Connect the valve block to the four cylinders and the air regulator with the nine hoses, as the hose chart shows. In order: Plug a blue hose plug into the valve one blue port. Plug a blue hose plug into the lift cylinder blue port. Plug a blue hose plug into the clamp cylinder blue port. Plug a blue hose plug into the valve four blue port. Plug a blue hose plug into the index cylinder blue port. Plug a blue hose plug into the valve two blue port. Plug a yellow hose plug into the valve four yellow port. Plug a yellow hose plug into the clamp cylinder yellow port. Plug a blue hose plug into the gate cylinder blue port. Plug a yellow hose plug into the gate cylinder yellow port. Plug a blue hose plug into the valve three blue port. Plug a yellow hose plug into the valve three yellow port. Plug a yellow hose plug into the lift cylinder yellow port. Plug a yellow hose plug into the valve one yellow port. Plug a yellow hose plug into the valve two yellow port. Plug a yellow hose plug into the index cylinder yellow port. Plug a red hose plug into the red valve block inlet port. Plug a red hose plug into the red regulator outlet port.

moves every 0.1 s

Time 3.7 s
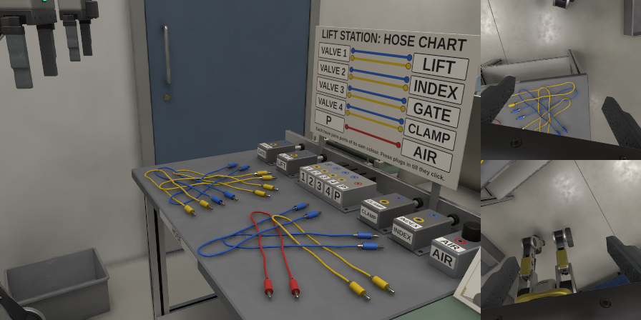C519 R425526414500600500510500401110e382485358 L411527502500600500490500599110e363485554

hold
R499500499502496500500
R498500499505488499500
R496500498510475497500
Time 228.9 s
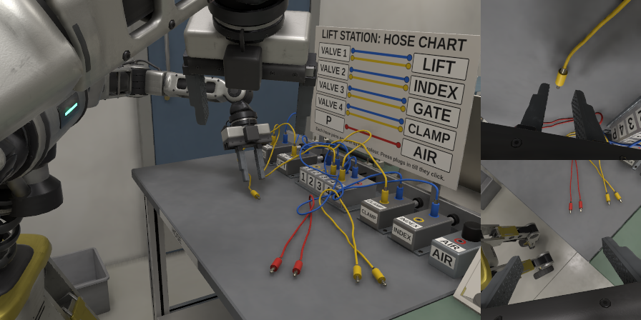C519 R505530366504585552599505484100e461514287 L511598488517587455594500535030e433545534

L502520495
L501517497
L500512499
L500506500
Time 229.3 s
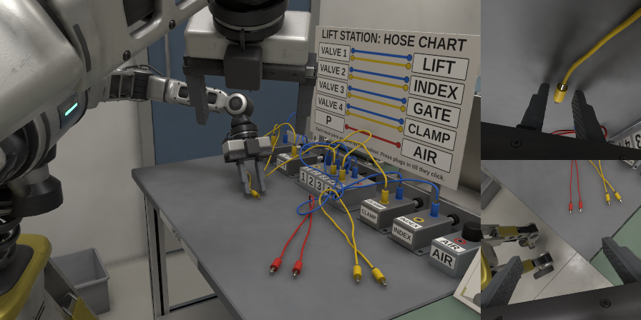C519 R505530366504585552599505484100e461514287 L511605486517587455594500535030e434547533

hold
hold
L500500500500500500470
hold
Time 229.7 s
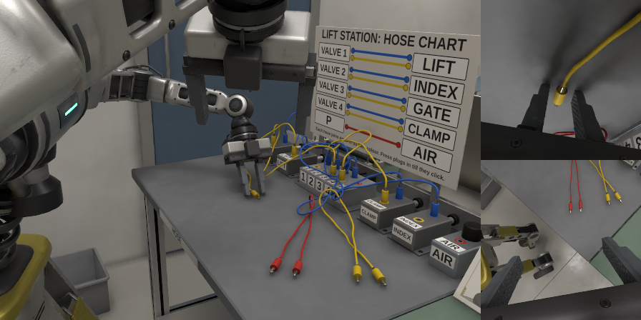C519 R505530366504585552599505484100e461514287 L511606486517587455594500535015e434547533

hold
hold
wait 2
L500493500
L500485500
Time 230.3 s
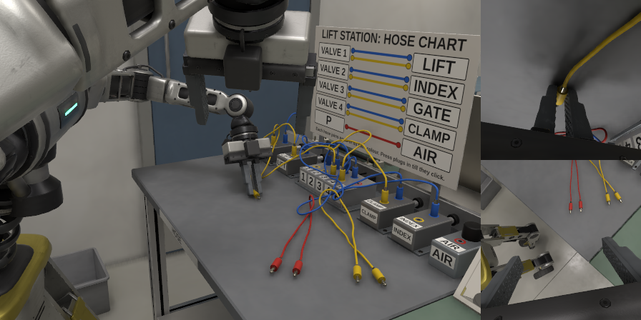C519 R505530366504585552599505484100e461514287 L511605486517587455594500535012e434547533

L500473500
L501464500501501498500
L503460501504506493500
L506460503508511487500
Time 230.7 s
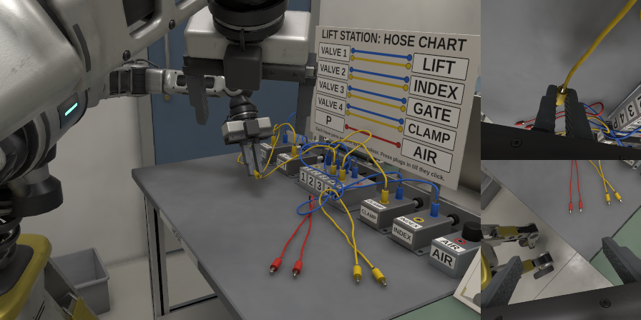C519 R505530366504585552599505484100e461514287 L512591487520588456595495532012e433543534

L514463506515517478500e496488502
L522468510522523471500e498489501
L528480513529527469500
L531491514533527470500
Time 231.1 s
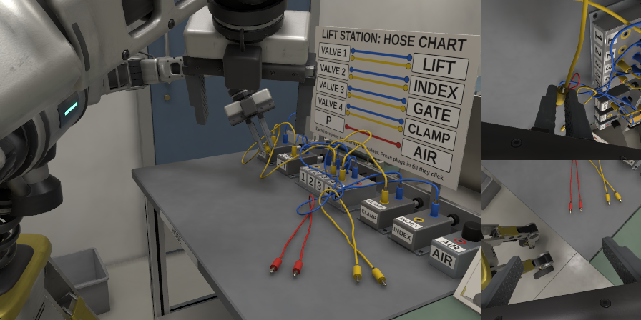C519 R505530366504585552599505484100e461513287 L520578491542587474589455493012e432540534

L532497514536526472500
L531498514539525475500
L530497515542523479500
L530497515544521482500
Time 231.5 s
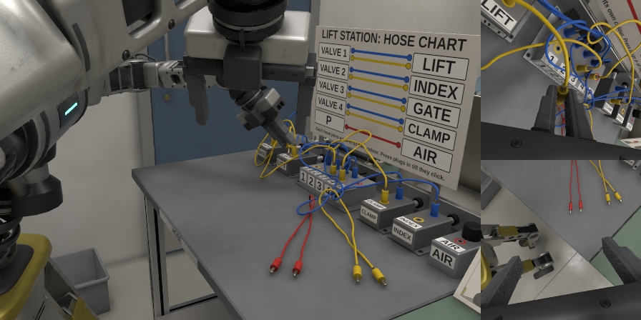C519 R505530366504585552599505484100e461513287 L534576497568574500556449435012e434541533

L529499514545518485500
L528501513544515488500
L522507511535511492500
L514512507524506495500e510505496
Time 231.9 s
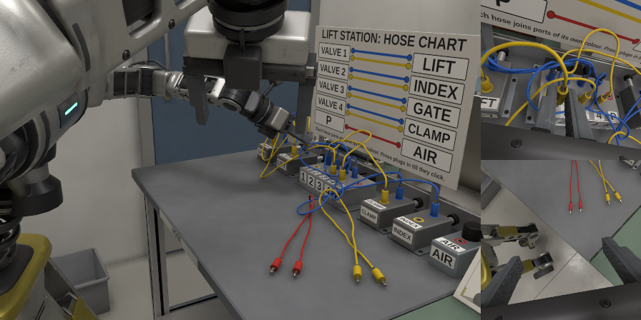C519 R505530366504585552599505484100e461513287 L545577502582554522531492405012e441545531

L507515504512503497500
L503515502504501499500
L503515501
L505513501
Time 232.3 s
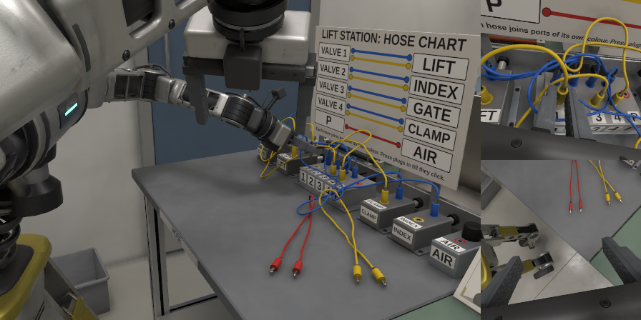C519 R505530366504585552599505484100e461514287 L547583503583549525528502404012e443547530

L507508503
L509503503
L508500502
L506499502
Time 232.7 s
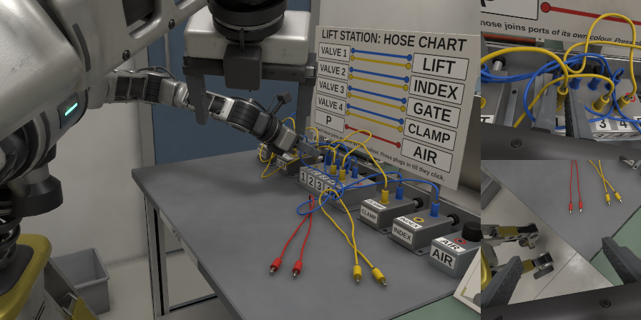C519 R505530366504585552599505484100e461514287 L551585504583549525528501404012e445548529

hold
L501500500
hold
hold
hold
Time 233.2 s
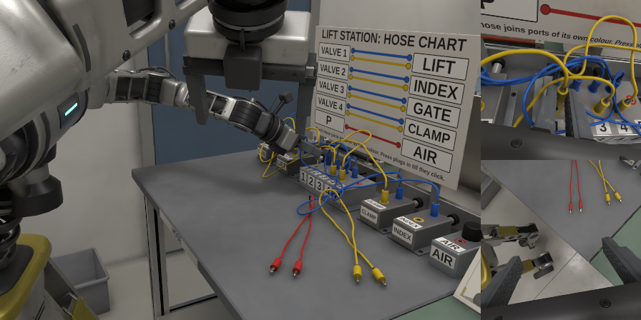C519 R505530366504585552599505484100e461514287 L551585505583549525528501404012e445548529

L500502500
L500504500499499500500
L500505500
L500505500
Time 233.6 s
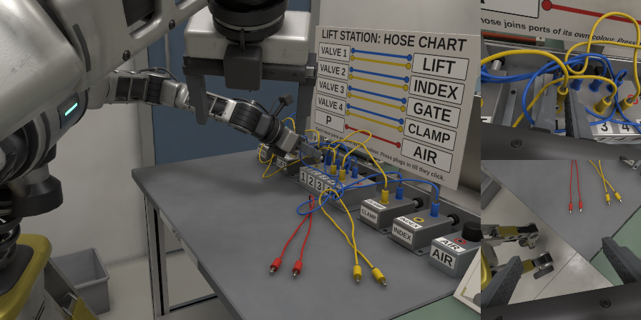C519 R505530366504585552599505484100e461514287 L551587505583549526529500404012e445548529

L500506500
L500506500
L500506500
L501507500
